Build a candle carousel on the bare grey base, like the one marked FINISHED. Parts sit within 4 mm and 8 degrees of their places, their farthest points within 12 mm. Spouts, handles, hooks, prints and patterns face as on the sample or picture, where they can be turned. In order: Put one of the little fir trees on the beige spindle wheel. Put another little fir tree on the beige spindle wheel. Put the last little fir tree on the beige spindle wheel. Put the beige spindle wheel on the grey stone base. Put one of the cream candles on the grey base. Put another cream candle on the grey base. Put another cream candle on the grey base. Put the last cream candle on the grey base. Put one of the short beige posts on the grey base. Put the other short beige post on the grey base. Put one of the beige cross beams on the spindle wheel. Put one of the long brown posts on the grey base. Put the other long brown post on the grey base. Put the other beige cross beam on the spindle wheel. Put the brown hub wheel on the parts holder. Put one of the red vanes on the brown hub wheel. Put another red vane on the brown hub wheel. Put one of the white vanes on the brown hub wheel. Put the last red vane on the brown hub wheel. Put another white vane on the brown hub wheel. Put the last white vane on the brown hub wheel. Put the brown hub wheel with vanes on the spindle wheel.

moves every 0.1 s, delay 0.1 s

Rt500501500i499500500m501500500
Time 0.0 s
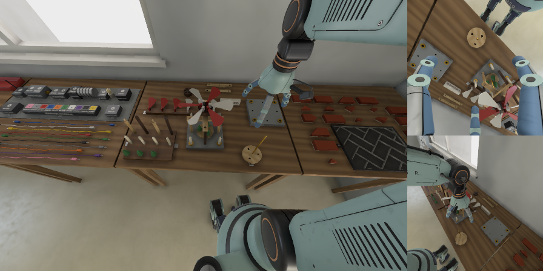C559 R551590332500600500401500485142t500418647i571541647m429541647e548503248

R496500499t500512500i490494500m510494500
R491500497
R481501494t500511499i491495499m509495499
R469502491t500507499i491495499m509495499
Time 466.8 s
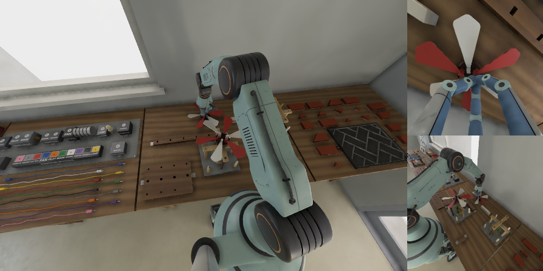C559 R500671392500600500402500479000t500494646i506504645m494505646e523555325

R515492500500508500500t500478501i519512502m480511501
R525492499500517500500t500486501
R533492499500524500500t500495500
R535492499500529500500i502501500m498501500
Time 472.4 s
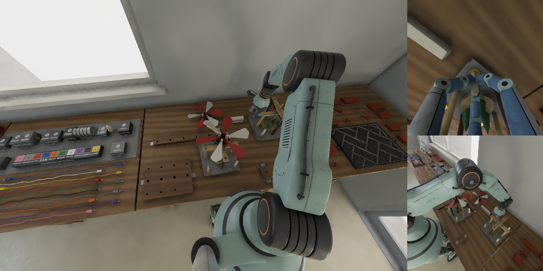C559 R584673394500600501595500532007t500489645i509505644m489507645e567555327

hold
R500504499t500507497i493496496m508494496
R500501499t500501500i499500500m501500500
Rt500498500i502501500m498501500
Rt500496500i503502500m497502500
Rt500493500i506503500m495503500
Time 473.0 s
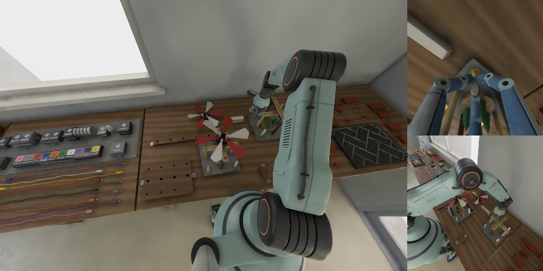C559 R584673393499600500595500532011t500487646i510506645m488508646e567554327

Rt500493500i507504501m494503500
Rt500495501m496501501
hold
R500499500i502501501
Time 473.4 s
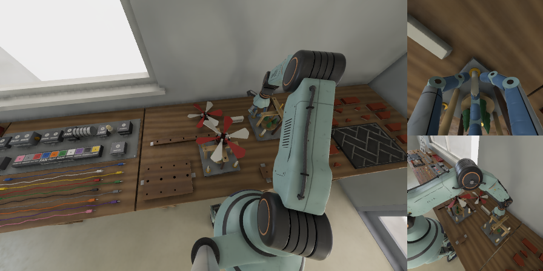C559 R584673393500600500595500532025t500480646i517510646m482511646e567555327

R500493500i501500501
R500486500
R500477500
R499471500
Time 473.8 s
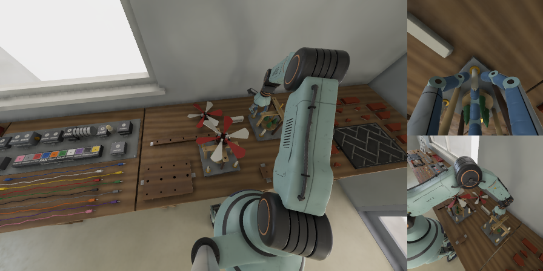C559 R584667393500600500595500532026t500479647i518511647m482510646e567551325

R492472503
R484478506
R483484506
R487489505
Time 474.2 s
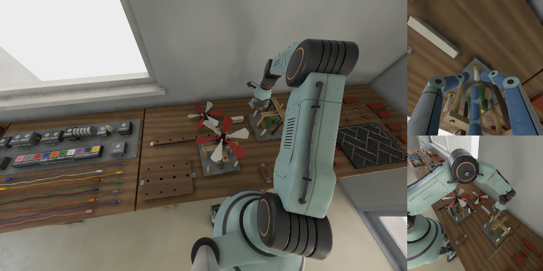C559 R579658395500600500595500532026t500479647i518510647m482510646e565547323

R493494503
hold
hold
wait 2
R494500500500499500500t500494500i505503500m495503500
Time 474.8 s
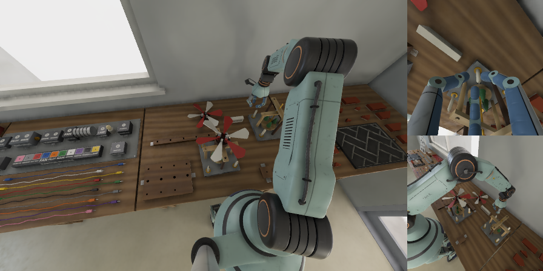C559 R577656396500600500595500532026t500479647i518510647m482510646e563546323

R486499499t500482500i515509500m485509500
R472500498500497500500t500471500i525514500m475515500
R460502498500496500500t500473500i524514500m476514500
R450504498500494500500
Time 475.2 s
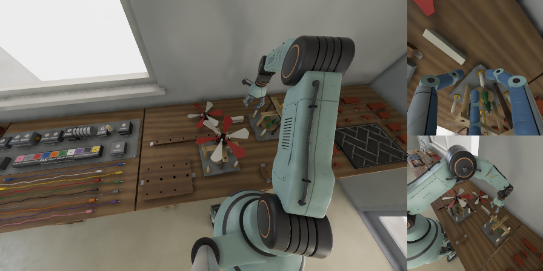C559 R570655396500600500594500534056t500463647i530518647m470517647e559545323

R444506497500492500500
R442508496500491500500
R442509497500490500500
R443511500500490500500
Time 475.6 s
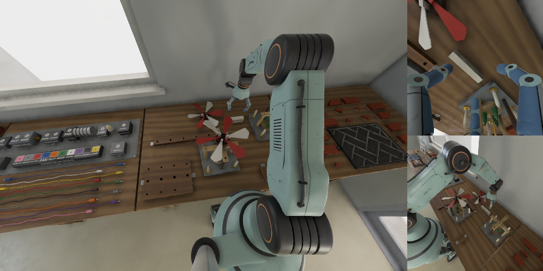C559 R547658395500600500590500544091t500446647i546527647m454527647e548544323

R444513502500490500500
R444513503500491501500
R444512503500492501500
R448511503500493500500
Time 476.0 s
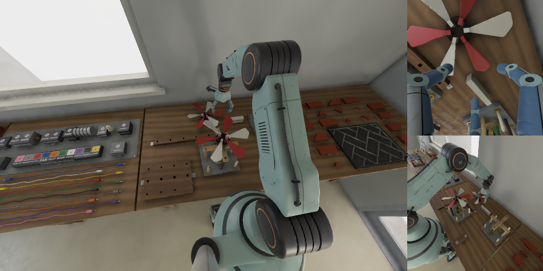C559 R519664395500600500581500558091t500446647i546527647m454527647e532551325

R455510503500495500500
R468508502500497501500
R481506501
R492503501
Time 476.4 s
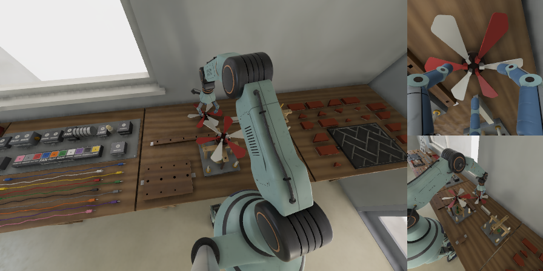C559 R504667396501600500577500563091t500446647i546527647m454527647e525556326

hold
hold
hold
R501505499
R501510499501499500500
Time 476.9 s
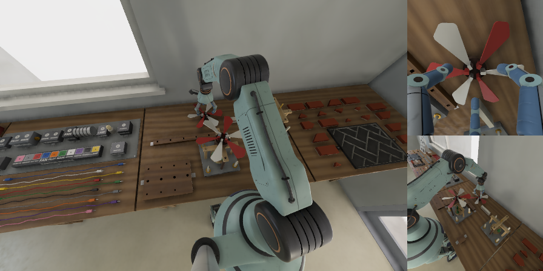C559 R501668396500600500577500563091t500446647i546527647m454527647e524557327

R500517500
R500523500
R500527500
R500526501
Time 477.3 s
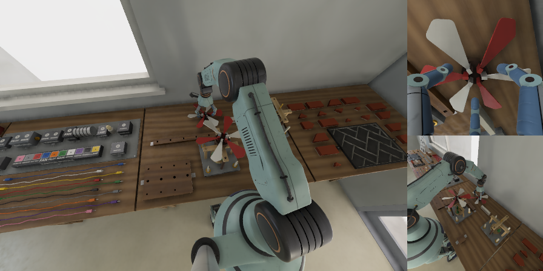C559 R501675396500600501577500564092t500446647i546527647m454527647e524561328

R500520500
R501513500
R500506500
R500502500
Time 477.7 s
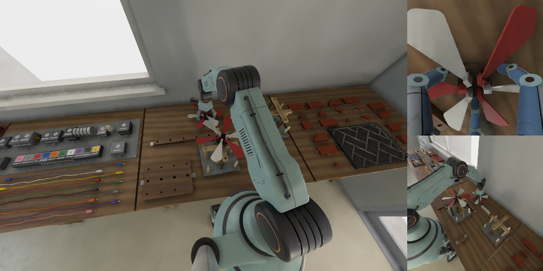C559 R502684396500600501577500564092t500446647i546527647m454527647e523567330

hold
hold
Rt500512500i490494500m510494500
hold
Rt500511500i490494500m510494500
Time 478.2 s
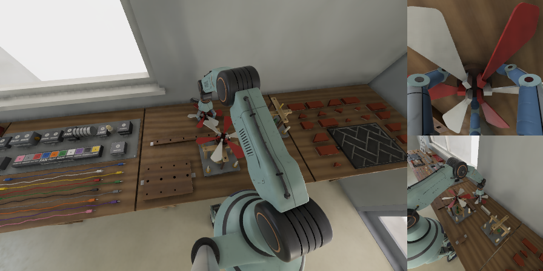C559 R502685396500600501577500564076t500454647i540523647m460523647e523567330

Rt500512500i490494500m510494500
Rt500503499i497498499m503498499
Rt500507498i492495498m508495498
Rt500510497i487492496m513492496
Rt500513496i483491495m517491495
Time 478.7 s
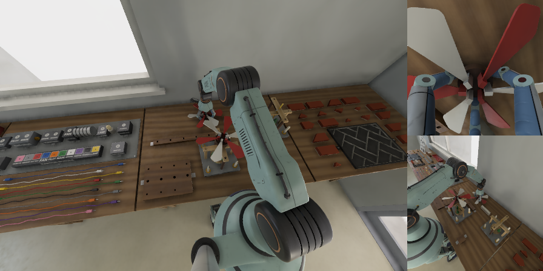C559 R502685396500600501577500564060t500462646i533519646m467519646e523567330

Rt500512497
hold
hold
R500495500
R501490500
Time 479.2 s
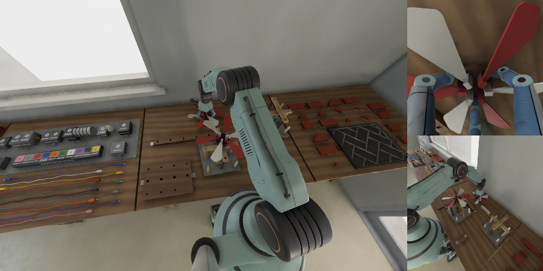C559 R502684396500600501577500564059t500463646i533519646m468519646e523567330

R506486499500502500500
R513483499500505500500
R523478498499509500500
R530473497499514500500
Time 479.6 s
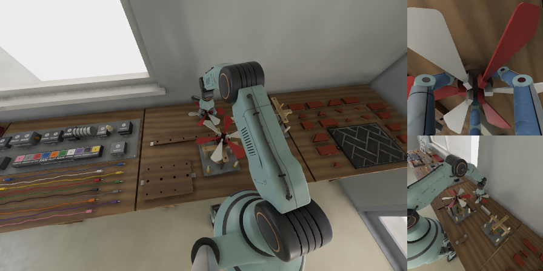C559 R506678396500600501580500560059t500463646i533519646m468519646e527560328

R534471496500518500500
R535471495500521500500
R535471495499524500500
R535471496499527500500
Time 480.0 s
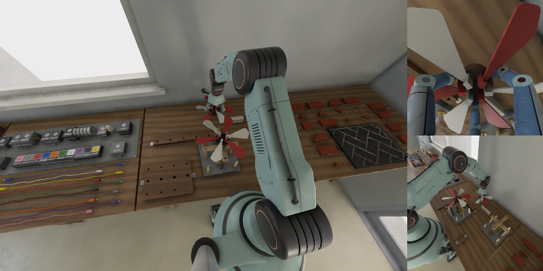C559 R518667395500600501592500539059t500463646i533519646m468519646e533551325

R536471496500529500500
R535472495500529499500m515490495
R535473493499530499500
R536473493499532500500
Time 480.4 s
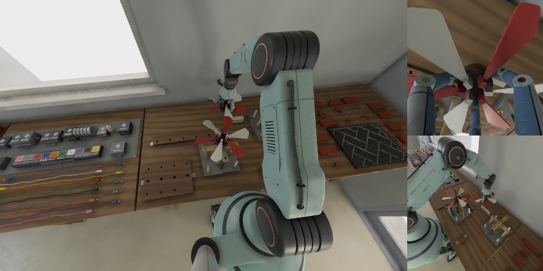C559 R536653392500600501600500492059t500463646i532519646m467519646e543539319

R537473492500533500500
R537475490500533500500
R537477489499532500500
R538478488499531500500
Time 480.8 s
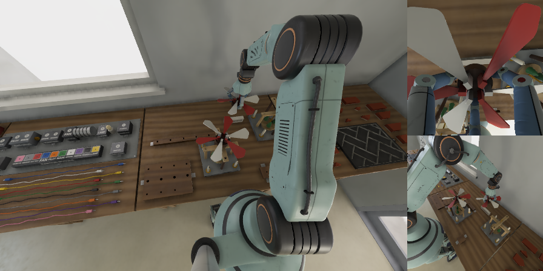C559 R552642388500600501584500445059t500463646i532519646m467518646e551531313

R538481487500531500500
R539482487500530499500
R540484486499528499500
R540485486499526500500
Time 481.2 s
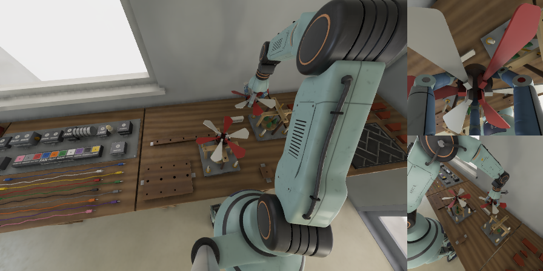C559 R569633383500600500551500414059t500463646i532519646m467518646e558526307

R541486485500523500500
R541488485500521499500
R539489486500517499500
R536491488500514500500i486490495m516493495
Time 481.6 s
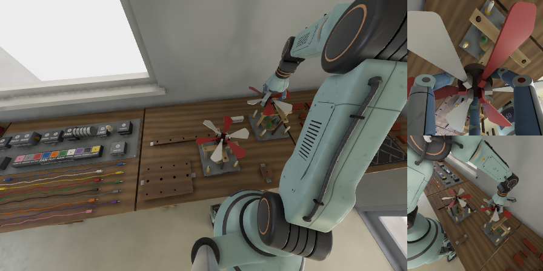C559 R587628376501600500519500402059t500463646i532519646m467518646e564523302

R528494491500509500500
R518497494499504499500
R508498497499502499500
hold
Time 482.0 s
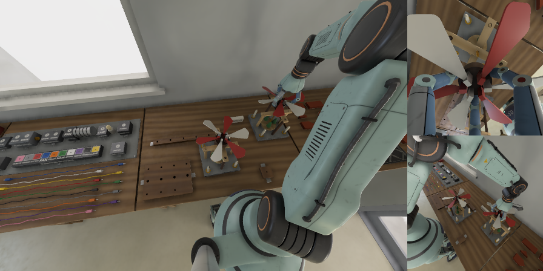C559 R597626373501600500507500400058t500463646i533518646m468518646e568522300

hold
hold
R503500503
R507500505501501500500
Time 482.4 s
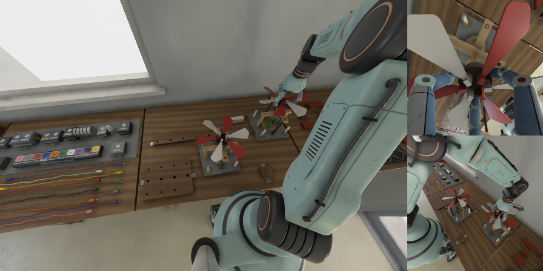C559 R598625373501600500507500400058t500463646i533518646m468518646e568523300

R511500507501502500500
R513501508501503500500
R513502507501503501500
R511501507
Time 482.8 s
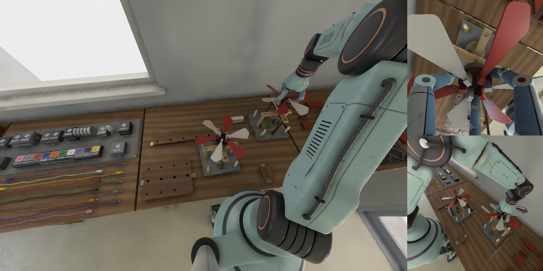C559 R603626376500600501503501400058t500463646i533518646m468518646e571525302

R508502505500501500500
R505503504
R502503502
R501504500501501500500
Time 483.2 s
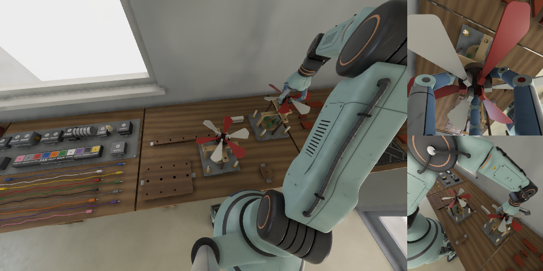C559 R605627378500600501502501400058t500463646i533518646m468518646e572527304

R500505499
R500505500500500500500
R500506500
R500507500
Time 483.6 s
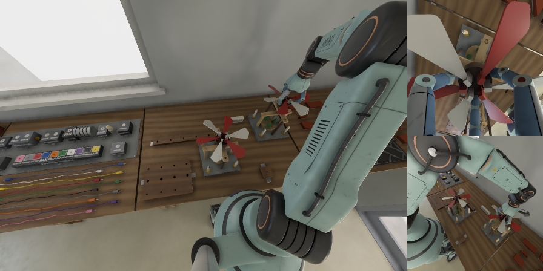C559 R605630378500600501501501400058t500463646i533518646m468518646e573528305

R500508500
R500510500
R500510500
R500509500
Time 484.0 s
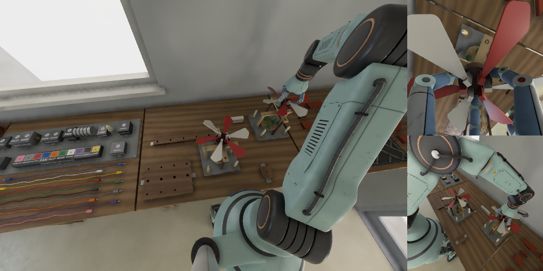C559 R605633378500600502502502400058t500463646i533518646m468518645e573529306

R500507500
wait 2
R500505500
R500507500
hold
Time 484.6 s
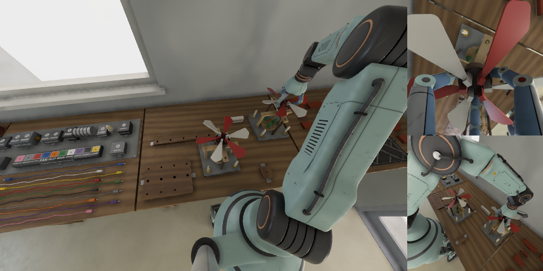C559 R605634378500600502502502400058t500463646i533518646m468518645e573529306

R500508500m514492497
hold
hold
hold
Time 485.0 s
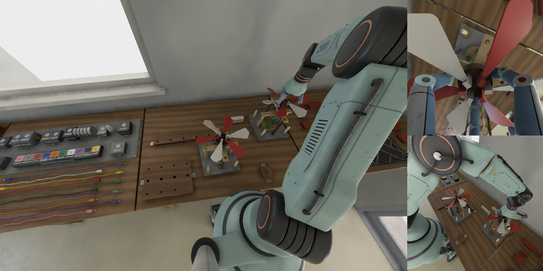C559 R605634378500600502502502400058t500463646i533518645m468518646e573529306

R500504500
R500502500
R499501500
R499500500500499500500
R499500500500498500500
R499500499500497500500
R498500499500497500500
R498500499500497500500
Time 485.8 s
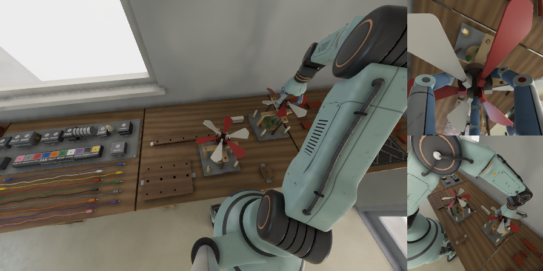C559 R605634377500600502504502400058t500463646i533518645m468518646e573529306

hold
hold
R501501500
R501502501
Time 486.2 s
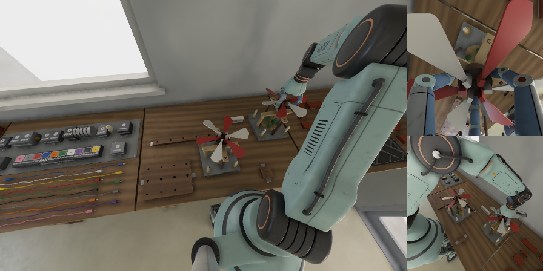C559 R605634377500600502507502400058t500463646i533518645m468518646e573529306

hold
Rm514491495
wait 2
Rt500506499i492496498m507496498
R500501500t500501500i499500500m500500501
Rt500498500i502501500m498501500
Rt500496500i504502500m497502500
Rt500490500i509505500m491505500
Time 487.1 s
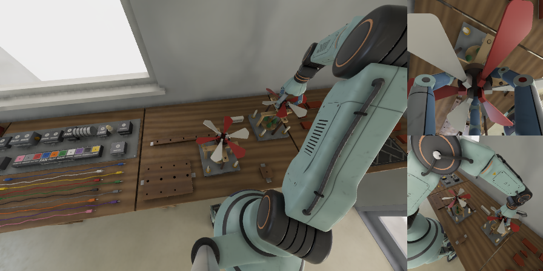C559 R605634378500600502507502400061t500461646i534519646m466519647e573529306

Rt500490500i509505501m491506500
Rt500493500i506504501m494504500
hold
hold
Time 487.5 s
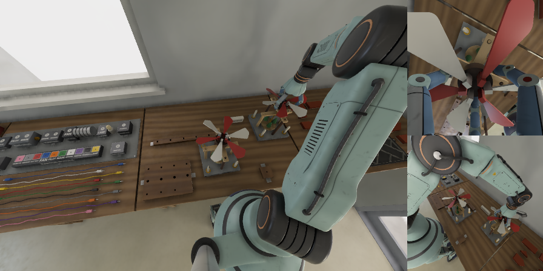C559 R605634377500600502507502400082t500451646i543524647m458524646e573529306

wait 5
R500493500
R500485499
R500477499
R500472500
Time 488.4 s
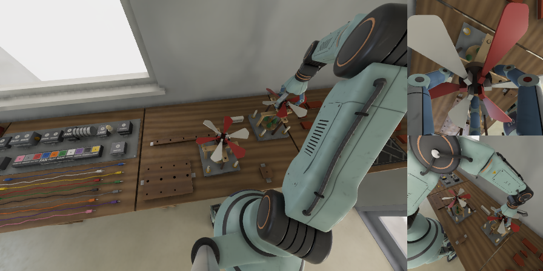C559 R605630377500600502507502400082t500451646i543524647m458524646e572527304

R500475500
R500482500
R500491500
hold
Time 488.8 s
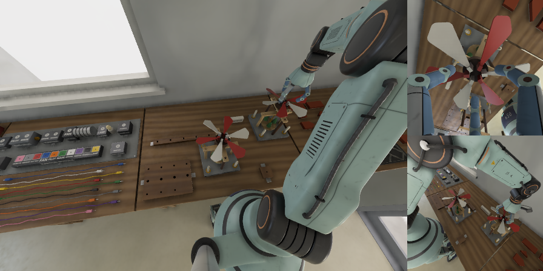C559 R605621378500600502507502400082t500451646i543524647m458524646e571525302

R500500500
hold
R500499500
R500494498
R500487495
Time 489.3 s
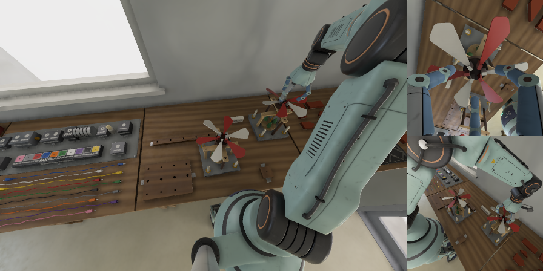C559 R605620377500600502507501400082t500451646i543524647m458524646e571525302

R501478487
R503473478
R506479467
R508490458
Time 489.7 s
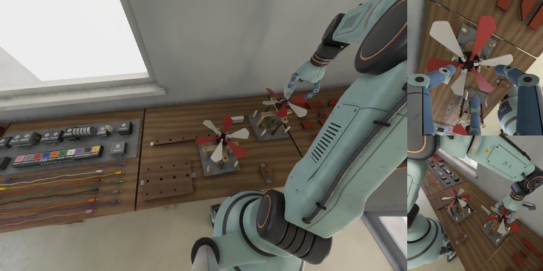C559 R606610370500600502507502400082t500451646i543524647m458524646e570520296

R507503457
R505512461
R503513472
R502510484
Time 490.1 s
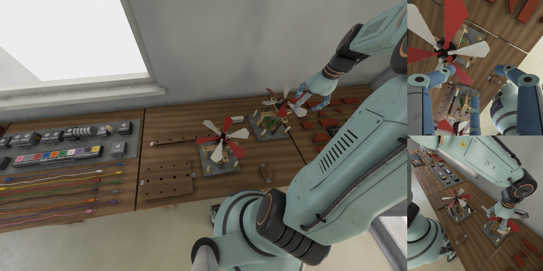C559 R609613352500600502507502400082t500451646i543524647m458524646e567512283

R501506494
R500502499
hold
hold
